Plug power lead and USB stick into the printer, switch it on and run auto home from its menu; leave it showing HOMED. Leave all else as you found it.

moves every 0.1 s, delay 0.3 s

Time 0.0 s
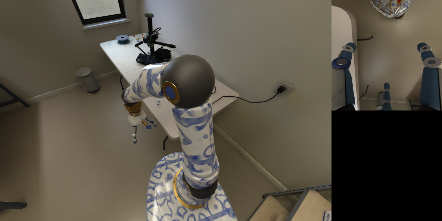C550 R465650342500600499404500473142t500418647i571541647m429541647e511535300

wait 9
Rt500501500i499499500m501499500
Rt500502500i495497501m505497501
Rt500520506i482489506m518489506
Rt500527507i482489505m518489505
Rt500527506i481489504m519489504
Rt500531500i486492501m514492501
Rt500534495i489494500m511494500
Rt500534492i492496499m508496499
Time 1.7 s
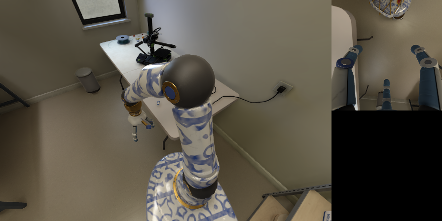C550 R465650342500600499404500473114t500436652i557532651m443532651e511535300

Rt500532487i493496498m507496498
Rt500529483i494497498m506497498
Rt500527480i494497498m506497498
Rt500522478i494497497m506497497
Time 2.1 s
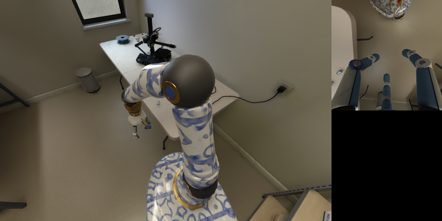C550 R465650342500600499404500473063t500477649i542524652m458524652e511535300

Rt500518481i494497497m506497497
R500499500t500515483i496497497m504497497
R500495500t500509483e500495500
R500488500t500504491e500488500
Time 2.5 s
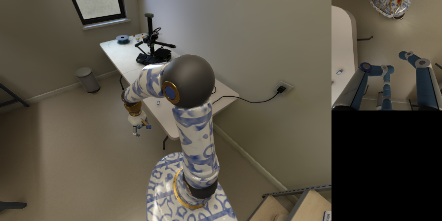C550 R465650342500600499404500473044t500510630i535520650m465520650e511535300

R500485500t500500495e500484501
R500488500t500499496e500487501
R500494500
Rt500500495
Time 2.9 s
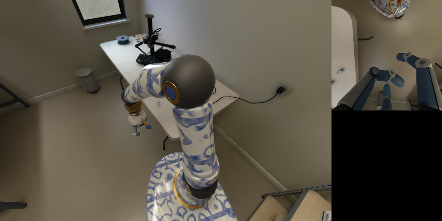C550 R465649342500600499404500473048t500528605i530517646m470517646e511535299

hold
hold
R501500501
R504500506500502499500t500500501
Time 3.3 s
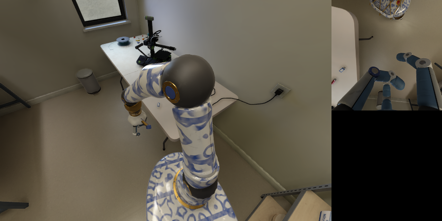C550 R465650342500600499404500473048t500527601i530517646m470517646e511535300

R511501520499506497500
R523503538497512495500
R540506555496519493500t500501502e503515537
R561508567496524490500e510521547
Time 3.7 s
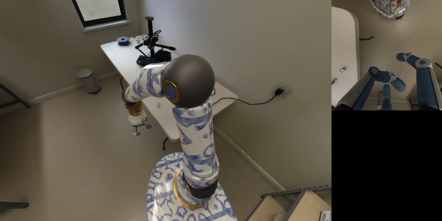C550 R466650343501600499403501474048t500527599i530517646m470517646e511535300

R584510573495529487500t500501502e517527553
R606513570493533485500e527534555
R627515558492536483500t500500501e538540554
R644516540491538481500e550546549
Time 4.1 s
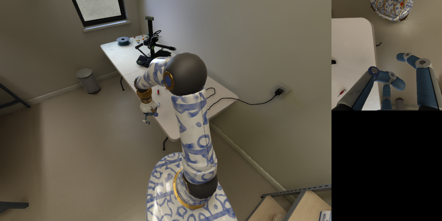C550 R483652365510599492401510500048t500528601i530517646m470517646e513542315

R647515516490537481500e557548538
R642514494489535481500e560548526
R633513476489533481500e561547517
R612510465489530483500e555544508
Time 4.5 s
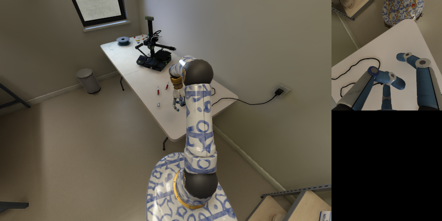C550 R529657388522594473415532541049t500529602i530517646m470517646e529559338

R588507461490525486500e545537501
R561505466492517490500e533527498
R538503476495511493500e521517497
R516501489498505496500
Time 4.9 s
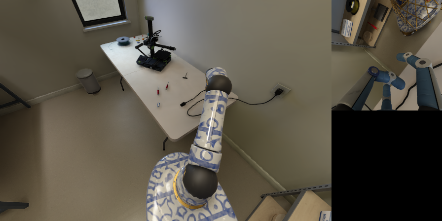C550 R592663381523578442462562568049t500528603i530517646m470517646e555580346

R504500497499501498500
hold
hold
hold
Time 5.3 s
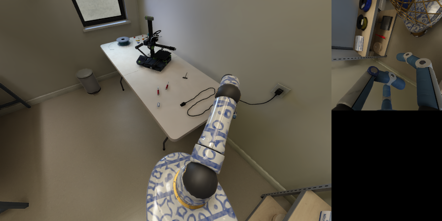C550 R611664370518571432481570569049t500529602i530517646m470517646e565588345

B501501500
B504504499
B509509498
B514513497
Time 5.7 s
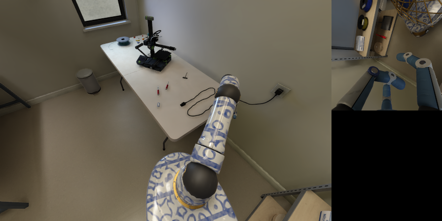C550 R611664370519571432481571568049t500528602i530517646m470517646e565588345

B518517496
B522521494
B526525493
B530529493
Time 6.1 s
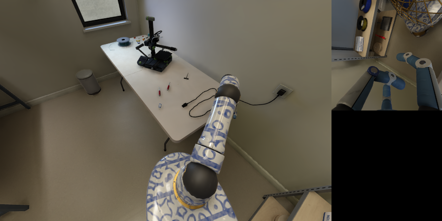C550 R611664370519571432481571568049t500528602i530517646m470517646e566588345

B533532493
B536535492
B539537491
B541539490
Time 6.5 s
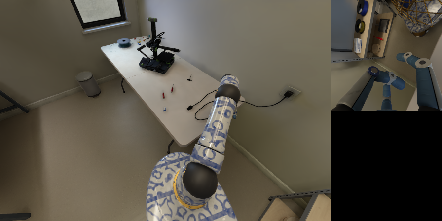C550 R611664370519571432481571568049t500529602i530517646m470517646e567588344

B543541490
B545543489
B546544489
B547544489
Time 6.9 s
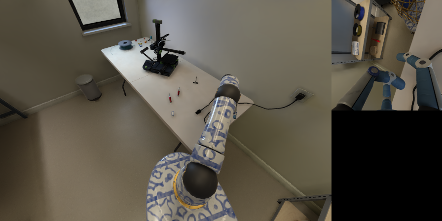C550 R611664370519571432481571568048t500528602i530517646m470517646e568588344

B547544489
B547545489
B547545489
B546544489
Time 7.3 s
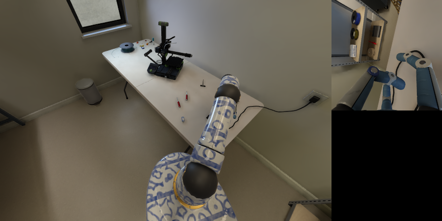C550 R611664370519571432481571568049t500529602i530517646m470517646e568588344

B545542490
B543540490
B539537491
B537535491
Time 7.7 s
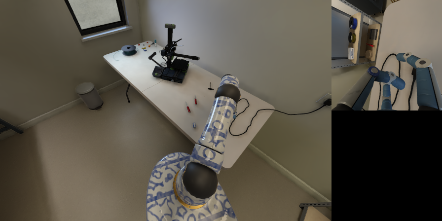C550 R611664370519571432481571568049t500528602i530517646m470517646e568588344

B535533492
B531530493
B527527493
B524523494
